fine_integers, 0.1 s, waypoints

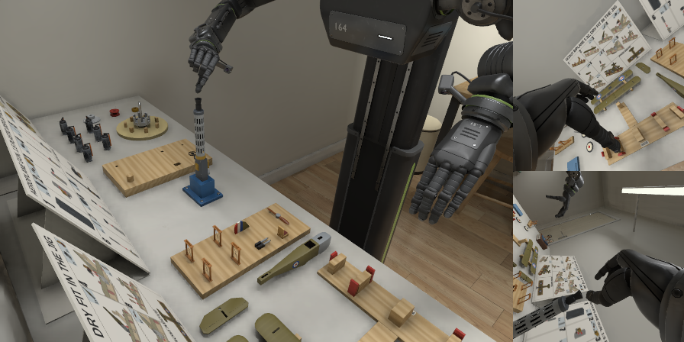R 428 -200 1097, 69 43 -58, 14 71 69, 14, tips 13 21 105, 12 58 106, 6 36 63, -9 34 56, -18 33 50. L 395 327 1076, 0 0 -100, -100 0 0, 81, tips 13 10 103, 18 -89 104, 3 -90 105, -11 -90 102, -24 -88 86. Base. Camera 884 454 1384, -59 -60 -54, -73 68 4
42840,-19951,109732,5240,22726,8463,1364,1270,2076,10453,1243,5768,10587,558,3631,6254,-850,3370,5552,-1783,3257,4959,39477,32710,107629,22187,-22206,-13,8060,1262,1033,10330,1776,-8902,10426,333,-8951,10525,-1056,-9012,10209,-2364,-8788,8574,0,0,0

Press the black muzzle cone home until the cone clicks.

42647,-19958,109687,9513,24808,9260,1462,1210,2022,10452,1236,5749,10583,552,3646,6182,-868,3363,5413,-1715,3165,4843,39425,32677,107646,22192,-22211,0,8060,1262,1033,10330,1776,-8902,10426,333,-8951,10525,-1056,-9012,10209,-2364,-8788,8574,8,40,1
